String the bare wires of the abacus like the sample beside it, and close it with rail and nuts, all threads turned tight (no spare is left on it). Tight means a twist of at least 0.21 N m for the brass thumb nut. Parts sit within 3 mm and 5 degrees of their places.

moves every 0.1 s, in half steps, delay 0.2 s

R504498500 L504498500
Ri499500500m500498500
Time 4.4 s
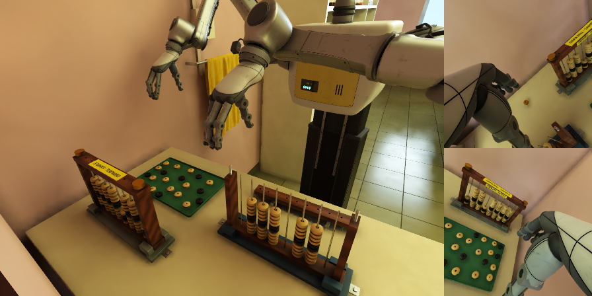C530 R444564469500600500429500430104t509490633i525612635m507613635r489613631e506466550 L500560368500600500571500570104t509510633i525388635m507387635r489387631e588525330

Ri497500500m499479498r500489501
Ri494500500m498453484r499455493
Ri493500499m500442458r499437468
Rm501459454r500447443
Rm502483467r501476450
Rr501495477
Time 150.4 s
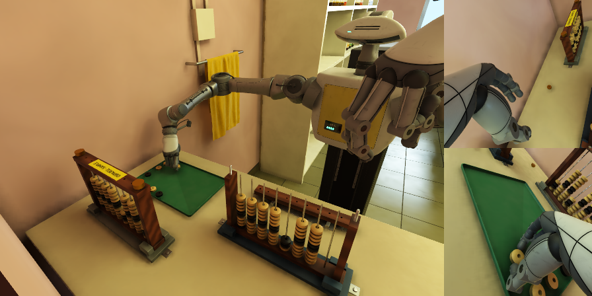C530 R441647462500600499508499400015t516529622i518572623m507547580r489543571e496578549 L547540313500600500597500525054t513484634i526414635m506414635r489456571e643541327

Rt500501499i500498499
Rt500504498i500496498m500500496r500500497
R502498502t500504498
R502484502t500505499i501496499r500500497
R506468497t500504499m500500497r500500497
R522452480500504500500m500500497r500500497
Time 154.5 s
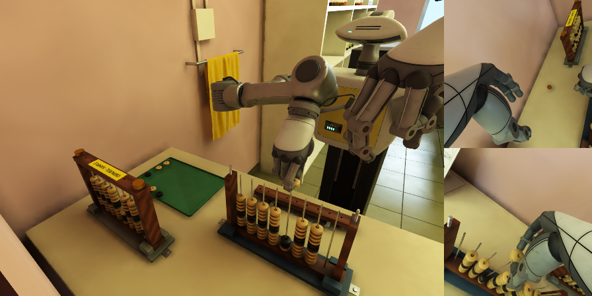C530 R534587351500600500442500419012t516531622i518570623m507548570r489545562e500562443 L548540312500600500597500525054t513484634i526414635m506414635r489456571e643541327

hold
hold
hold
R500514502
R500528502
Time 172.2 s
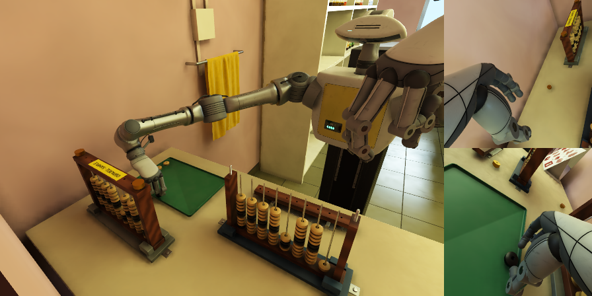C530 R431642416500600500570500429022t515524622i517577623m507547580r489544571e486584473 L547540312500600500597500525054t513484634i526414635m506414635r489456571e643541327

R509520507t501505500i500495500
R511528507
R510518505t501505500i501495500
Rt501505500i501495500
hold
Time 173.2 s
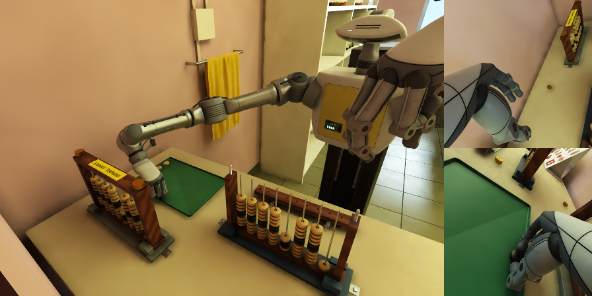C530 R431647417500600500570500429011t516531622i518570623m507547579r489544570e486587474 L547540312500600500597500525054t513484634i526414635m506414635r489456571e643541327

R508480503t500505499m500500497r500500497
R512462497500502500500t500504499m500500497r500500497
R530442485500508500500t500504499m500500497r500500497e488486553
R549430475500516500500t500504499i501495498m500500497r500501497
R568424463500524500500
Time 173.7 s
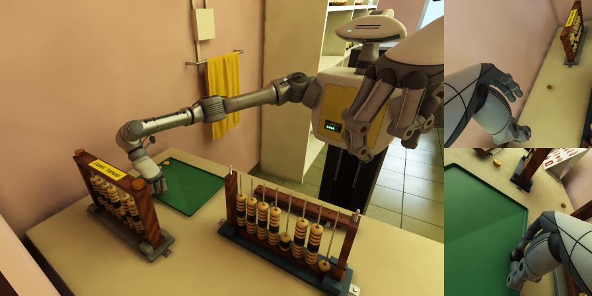C530 R432642416500600500569500428010t517532622i518569624m507547573r490544565e485587477 L547540312500600500597500525054t513484634i526414635m506414635r489456571e643541327

R578422452498528500500t500504499m500501498
R582424449498528500500t500504499r500501499
R582424449498528498500
R582424449498528498500e498470516
R582424449498530498500
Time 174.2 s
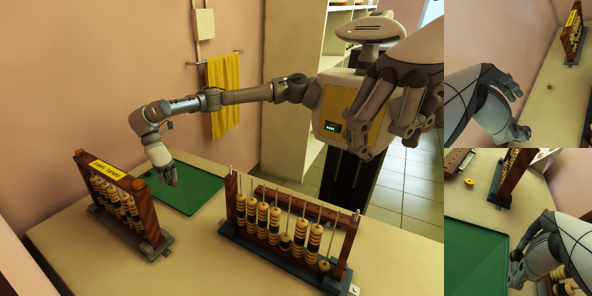C530 R452622404499600501550501413011t517532622i518569624m507548570r489545562e482581498 L547540312500600500597500525054t513484634i526414635m506414635r489456571e643541327

R582422449498528500500
R580424448498528500500
R580424448498528500500
R580426448498528498500
R582428449498528500500
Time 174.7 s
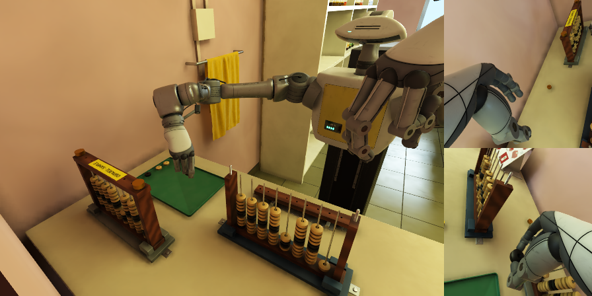C530 R470605392499600501529501404011t517532622i518569623m507548570r489546562e482574499 L547540312500600500597500525054t513484634i526414635m506414635r489456571e643541327

R582432449498530500500e505460456
R582434449500530500500
R580442450500526500500
R569458457498522500500
R556474466498518500500
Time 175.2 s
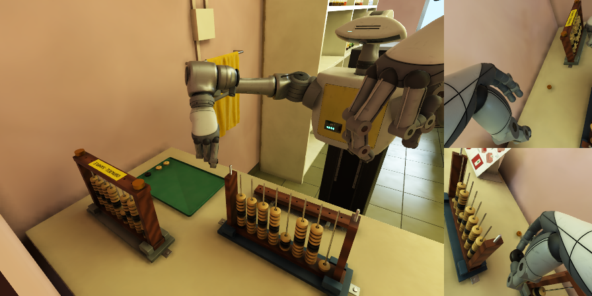C530 R490588379500600501503501400011t517532622i518569623m507548570r489546562e483564489 L547540312500600500597500525054t513484634i526414635m506414635r489456571e643541327

R547488473498514498500
R547496473500514500500
R562502463500518500500
R582502449500522500500
R595506442500526500500
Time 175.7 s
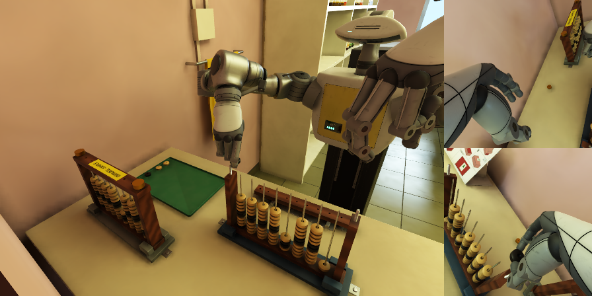C530 R504583370500600500488500401011t517532622i518569623m507548570r489546562e485560478 L547540312500600500597500525054t513484634i526414635m506414635r489456571e643541327

R599506438498528500500e536486409
R599506438498528500500
R599504438500528500500
R599506438500528500500
R597506438498528502500
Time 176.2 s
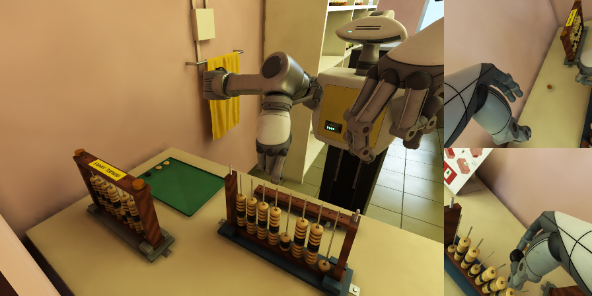C530 R528585354500600500465500406011t517532622i518569623m507548570r489546562e493556457 L548540312500600500597500525054t513484634i526414635m506414635r489456571e643541327

R593506442498526502500
R582504451500522500500
R560502464498516500500e556490444
R539500478498512500500
hold
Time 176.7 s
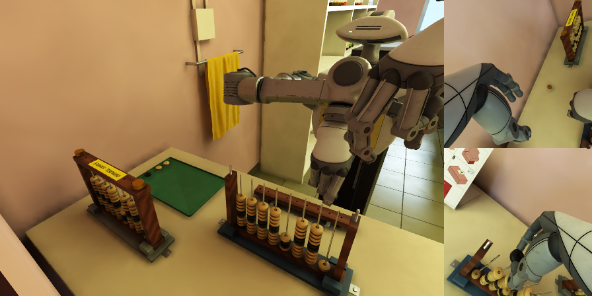C530 R551587339500600501445501417011t517532622i518569623m507548570r489546562e511553433 L548540312500600500597500525054t513484634i526414635m506414635r489456571e643541327

R504498500
hold
hold
R500514504
R498530502
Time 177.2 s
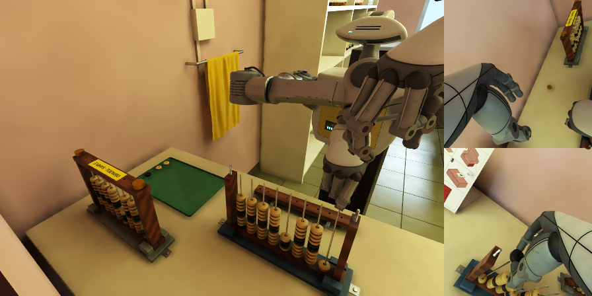C530 R555587337500600500442500419011t517532622i518569623m507548570r489546562e516552428 L548540312500600500597500525054t513484634i526414635m506414635r489456571e643541327

R498536502
R498530504
R500526504
R502522504
R502514502
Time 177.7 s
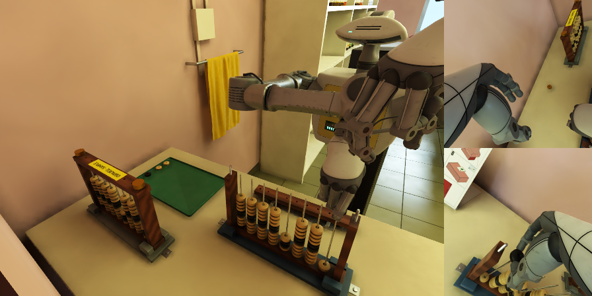C530 R554594336500600500442500419011t517532622i518569623m507548570r489546562e515556428 L548540312500600500597500525054t513484634i526414635m506414635r489456571e643541327

hold
hold
hold
Rt500502500i501498499
R500500504t500501500i500499500
Rt500499500i500501500
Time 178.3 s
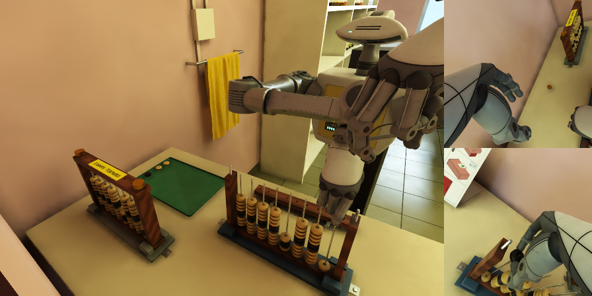C530 R554597336500600500442500419011t517532622i518569624m507548570r489546562e514558428 L548540312500600500597500525054t513484634i526414635m506414635r489456571e643541327

hold
R502500504t500499500i500501500
R502496504t500499500i500501500
R500476504t499495500i499505500m500500501
R493454507t499494500i499506500m500499505r500499504
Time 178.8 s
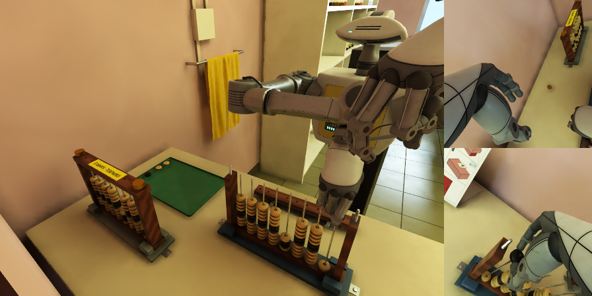C530 R554597336500600500442500419013t516530622i518571624m507548570r489546562e514559428 L548540312500600500597500525054t513484634i526414635m506414635r489456571e643541327

R471446527500502500500m500500506r500499506
R442452548500504500500m500500506r500498507e461474546
R421468564500506500500m500500505r500499505
R412480571500506500500
R409488575502506500500r500500502
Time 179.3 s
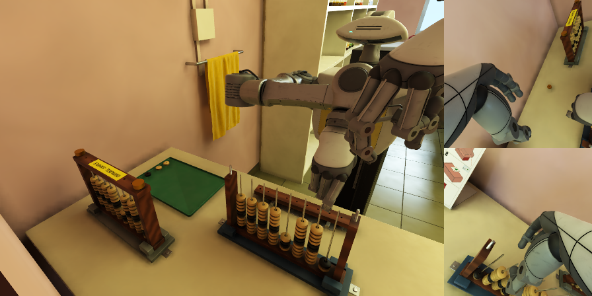C530 R549588341500600500441500419022t515524622i517577624m507548576r490544568e510554433 L548540312500600500597500525054t513484634i526414635m506414635r489456571e643541327

R409488575502506500500m499500501
R411488575500506500500e451500583
R411490575500506500500
R412490573502506500500
R414492569502506500500
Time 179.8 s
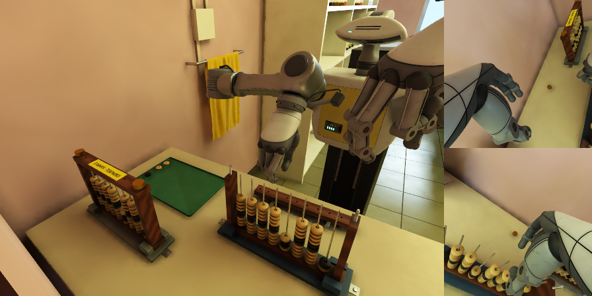C530 R526585359500600499437500423022t515524622i517577624m506547580r490543571e495554454 L548540312500600500597500525054t513484634i526414635m506414635r489456571e643541327

R427492558
R444496548500504500500
R458498538
R462504534502504500500
R451512541502504500500e489506547
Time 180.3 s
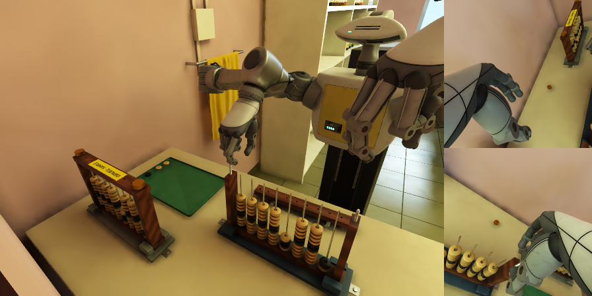C530 R506583375500600499433500425022t515524622i517577624m506547580r490543571e487555474 L547540312500600500597500525054t513484634i526414635m506414635r489456571e643541327

R436522553500506500500
R423532564500506500500
R418538567500506500500
R418542567500506500500
R418544567500506502500
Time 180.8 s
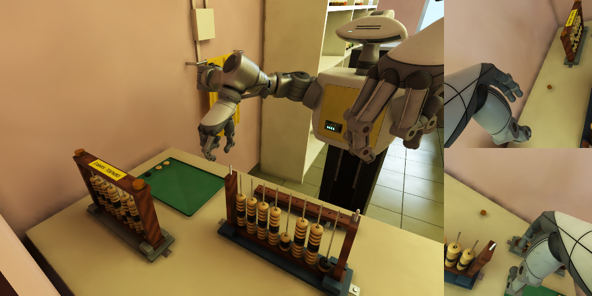C530 R491588386500600500430500428022t515524622i517577624m506547580r490543571e484558489 L548540312500600500597500525054t513484634i526414635m506414635r489456571e643541327

R418546567500506502500e502516575
R420546566500506500500e504514571
R420546566500506500500
R420546566500506500500
R420548566500506500500
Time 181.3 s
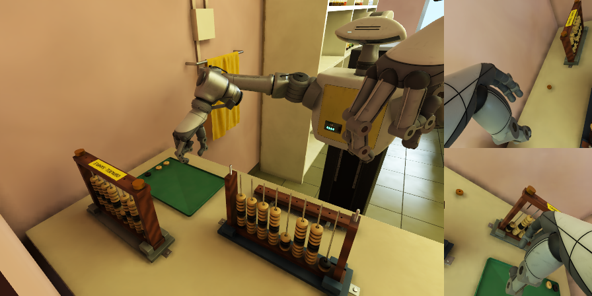C530 R470600403500600500427500432022t515524622i517577624m506547580r490543571e483563510 L547540312500600500597500525054t513484634i526414635m506414635r489456571e643541327

R420548566500506502500
R420548566500506502500
R420546566500506502500
R421546564500506500500
R421546564500508500500e507508525
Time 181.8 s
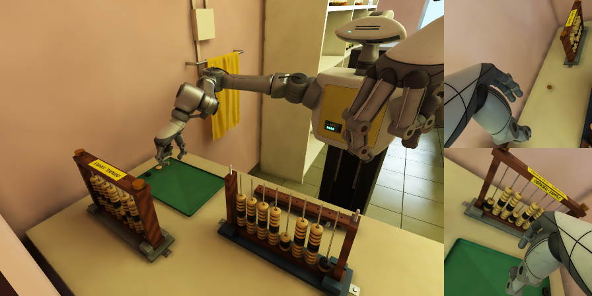C530 R448612420500600500423500436022t515524622i517577624m506547580r490543571e486567525 L547540312500600500597500525054t513484634i526414635m506414635r489456571e643541327

R420546566500508502500
R422546566500506502500
R422548566500506502500
R423548564500506502500
R431552557500506502500
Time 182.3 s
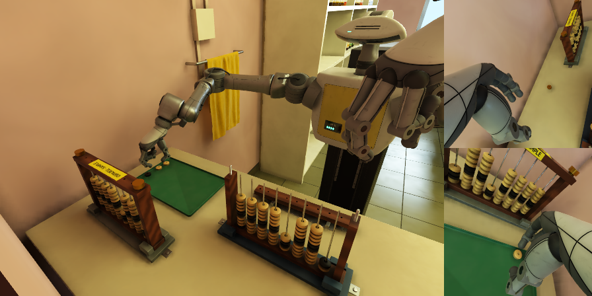C530 R425626438501600500420501440022t515524622i517577624m506547580r490543571e488570533 L547540312500600500597500525054t513484634i526414635m506414635r489456571e643541327

R445556546
R469552527
R491542509
R502524500
hold
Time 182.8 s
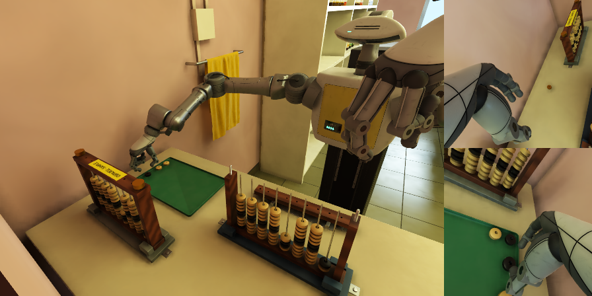C530 R411639450501600500418500443022t515524622i517577624m506547580r490543571e488575533 L547540313500600500597500525054t513484634i526414635m506414635r489456571e643541327

R504498498500502500500
hold
hold
hold
hold
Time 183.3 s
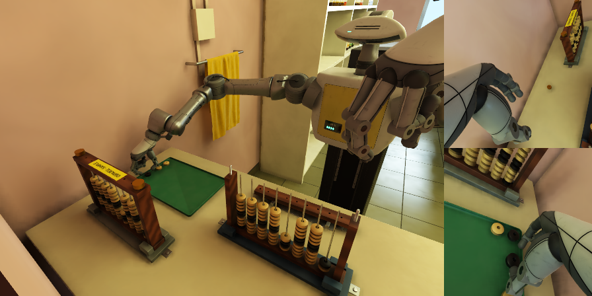C530 R411643450500600500417500444022t515524622i517577624m506547580r490543571e488577533 L547540313500600500597500525054t513484634i526414635m506414635r489456571e643541327

R504494498
R504494496
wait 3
R502496502500494500500
R502496502500488502500
R502496502500488502500
